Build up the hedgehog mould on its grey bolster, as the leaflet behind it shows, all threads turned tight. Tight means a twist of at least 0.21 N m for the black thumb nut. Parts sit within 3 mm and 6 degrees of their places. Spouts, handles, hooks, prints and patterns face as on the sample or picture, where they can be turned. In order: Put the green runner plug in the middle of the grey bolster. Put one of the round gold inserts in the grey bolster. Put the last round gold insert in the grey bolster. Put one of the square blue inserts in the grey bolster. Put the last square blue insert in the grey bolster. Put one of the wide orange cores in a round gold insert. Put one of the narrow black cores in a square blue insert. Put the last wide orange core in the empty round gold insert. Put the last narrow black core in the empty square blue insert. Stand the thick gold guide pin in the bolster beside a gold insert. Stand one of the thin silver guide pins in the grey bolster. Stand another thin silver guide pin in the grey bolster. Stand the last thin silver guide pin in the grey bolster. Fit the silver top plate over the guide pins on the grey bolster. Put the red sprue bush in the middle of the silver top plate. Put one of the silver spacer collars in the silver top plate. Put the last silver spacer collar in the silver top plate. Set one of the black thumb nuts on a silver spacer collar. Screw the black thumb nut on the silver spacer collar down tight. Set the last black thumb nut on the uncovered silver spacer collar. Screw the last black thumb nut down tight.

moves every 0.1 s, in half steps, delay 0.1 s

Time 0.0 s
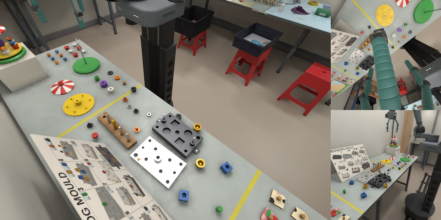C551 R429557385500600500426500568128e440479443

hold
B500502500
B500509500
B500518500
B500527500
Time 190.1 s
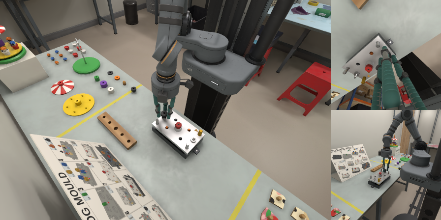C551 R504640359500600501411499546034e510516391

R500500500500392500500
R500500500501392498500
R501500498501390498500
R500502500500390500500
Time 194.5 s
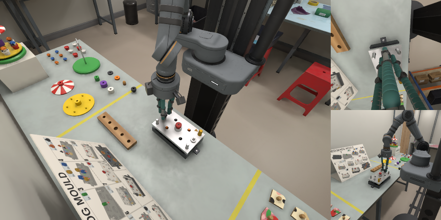C551 R504640360500600501527499596028e511519394

R500500497500548500500
R500500500500496500500
hold
hold
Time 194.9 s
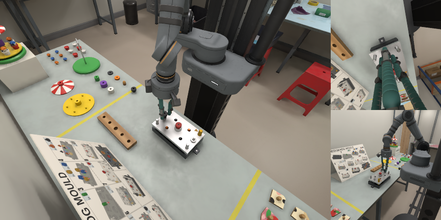C551 R504640360500600501535499594028e511519394

hold
R500500500500498500490
R500500500500498500510
R500500500500498500507
hold
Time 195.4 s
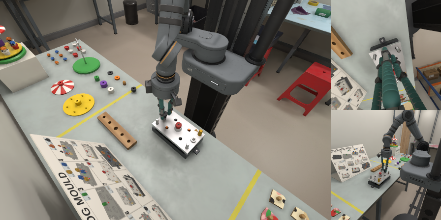C551 R504640359500600501534499594030e511519394

hold
R500500500
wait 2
R500500500500478500500
R500500500500454500500
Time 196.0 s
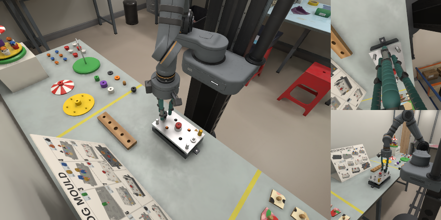C551 R504640359500600501532499595035e511518393

R500498500500430500500
R500496500500410500500
R500498500500398500500
R500498500501396498500
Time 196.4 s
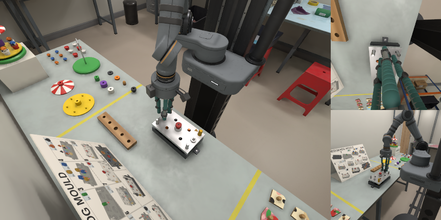C551 R504639359500600500475500597035e510517393

R500496500501398498500
R500496500500402500500
R500498500500420500500
R500496500500442500500
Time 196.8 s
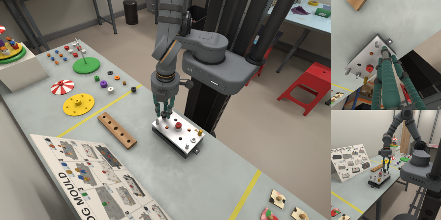C551 R504639359500600501416500554035e510516391

R497482503500468500500
R494466510500484500508
R478472531500486500500
R460490553500480500500
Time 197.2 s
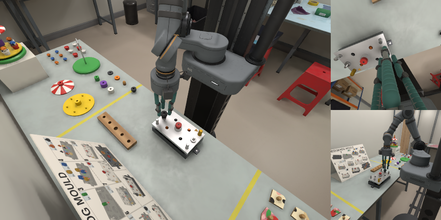C551 R503634361500600500406500533038e509513397

R444508571501474498500e478498544
R437520580500468500500e473506543
R436526587502466501500e470506541
R436524587502466501500e466508539
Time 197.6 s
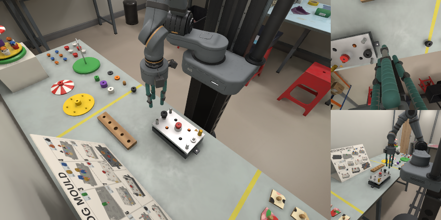C551 R491636377501600500401501513043e504513407

R434524586502466501500e467514545
R433524587502468501500e464518545
R433524587500468503500e462520547
R434526586500466503500e456514542
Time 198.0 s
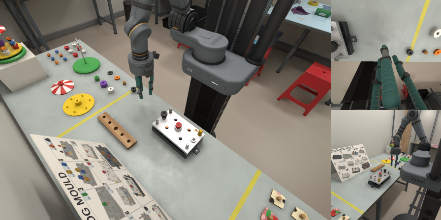C551 R477641395501600500401501489043e496516417

R435528581502466501500e452518538
R439530574502468501500
R459534554502476501500
R479536527502484501500
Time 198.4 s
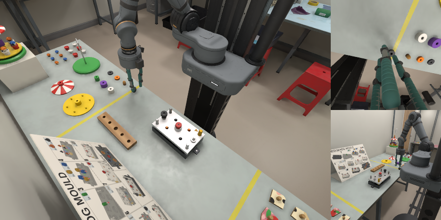C551 R464648412501600500406501466043e485522425

R492524506
hold
R500500500
hold
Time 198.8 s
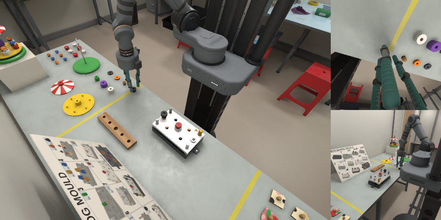C551 R462652414501600500408501461043e483524424

R500502500
R502516501
R503528503499502502476
R502522501
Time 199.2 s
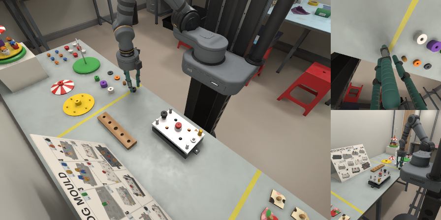C551 R462653414500600501408501461043e482525424

R502510501
hold
hold
hold
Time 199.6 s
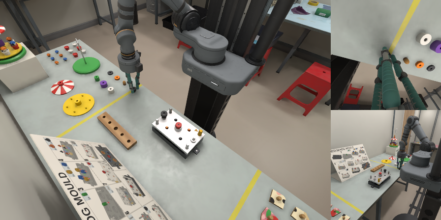C551 R463656415500600500408500462029e480527423

R501480498500498500500
R504456495500494500500
R514432483500488500500
R529420467500484500500
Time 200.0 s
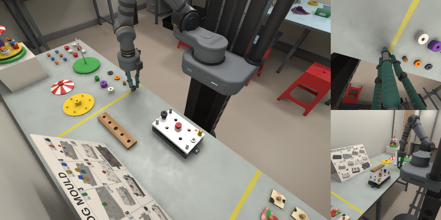C551 R463650414500600500409500459028e487520425

R546428447501480498500
R557446433501480498500
R564466423501480498500
R569480420500480497500e539492470
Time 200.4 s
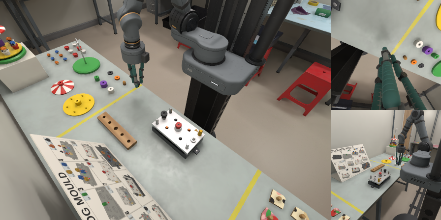C551 R472637404499600500414499448028e498513423

R570488418500478497500e537498469
R573490421498480499500
R572490417497480497500
R570490415498480496500
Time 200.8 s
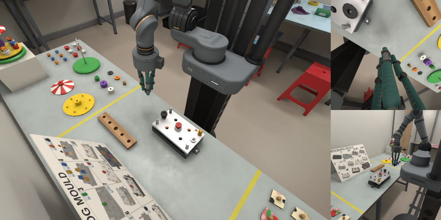C551 R489633385498600501424499434028e508511413

R572490417500480497500
R573490418498480499500
R572490417498478499500
R570490418500480497500
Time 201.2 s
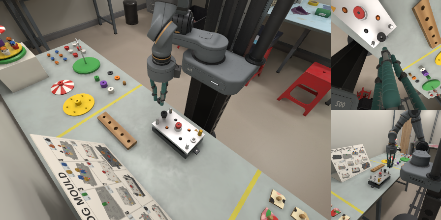C551 R504631367499600501435500424028e512511402

R570490418500480497500
R570490418498480499500
R572490419498480499500
R571490421498480499500
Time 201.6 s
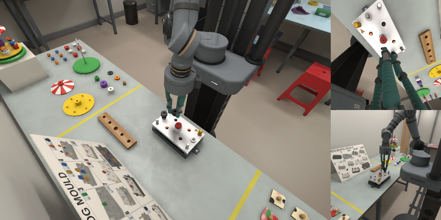C551 R519628350500600501448501415028e518513389

R567490423498480499500
R560494427498482499500
R544510448500486500500
R525526471500492500500
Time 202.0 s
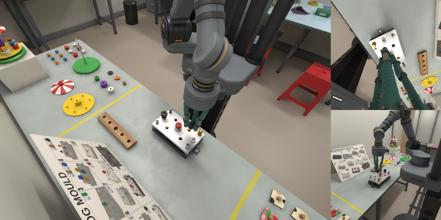C551 R533627334500600501460501408028e523516376

R510534488
R503534497
R499522502
hold
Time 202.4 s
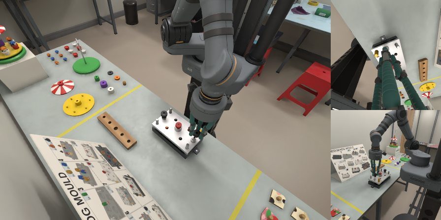C551 R535634331500600501462501407028e525520372

hold
hold
hold
R497500497497500500500
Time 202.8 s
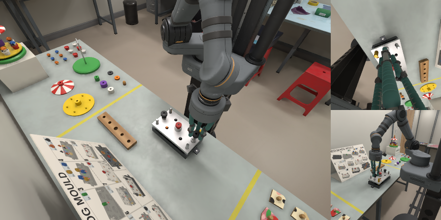C551 R535634332500600501462501407028e525520372

R495500496
R497502497497500500500
R498506499
R500510500
